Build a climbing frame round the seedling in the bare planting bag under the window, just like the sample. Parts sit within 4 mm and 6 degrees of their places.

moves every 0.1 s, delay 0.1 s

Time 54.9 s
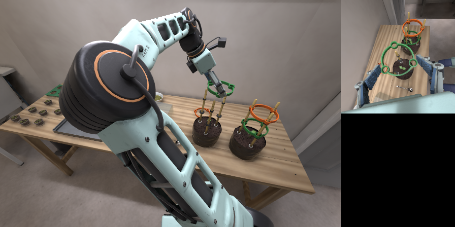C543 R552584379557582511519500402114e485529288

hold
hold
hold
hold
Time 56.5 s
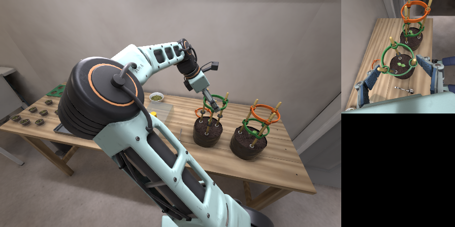C543 R551605379557582511519500402114e480534291

R499535500
R499536500
R500531500
R500523500
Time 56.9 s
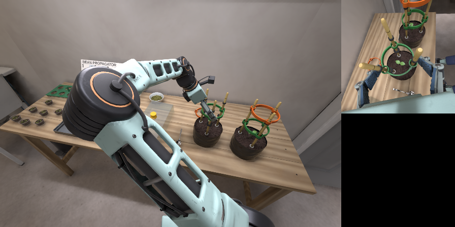C543 R551620379557582511519500402114e477539294

R499514500
R500506500
R500502500
hold
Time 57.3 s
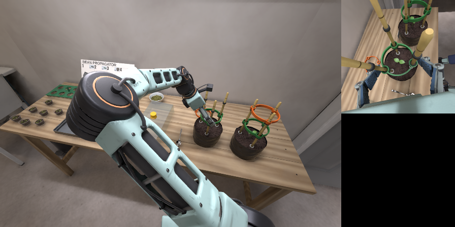C543 R551627379557582511519500402114e476542296

hold
hold
R500501500500500500523
hold
hold
